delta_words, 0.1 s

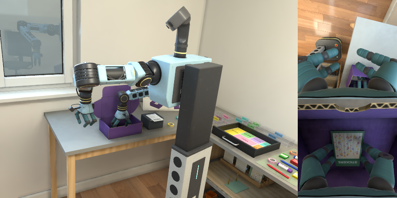R -118 745 1532, 0 100 0, -85 0 -53, 65, tips 18 -40 131, 19 41 131, -19 41 131, -19 -40 131. L -287 612 1260, 0 100 0, -67 0 74, 36, tips 19 26 110, 19 -26 110, -19 -26 110, -19 26 111. Base. Camera 1542, 3 32 95, 100 -9 0

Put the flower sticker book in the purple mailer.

R down 1 tipaway 0 open 6t500496500i500504500m500504500r500496500 L right 0 tipaway 0 close 1t500500500i500500500m500500500r500500500 B500500500
